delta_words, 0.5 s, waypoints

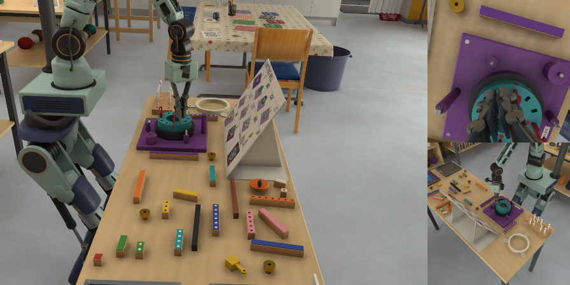R -88 571 1321, 0 100 0, -87 0 -50, 4. Base. Camera 686, 2 46 89, 100 -4 0

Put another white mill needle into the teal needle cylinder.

R up 7 tipaway 0 open 15 B500500500
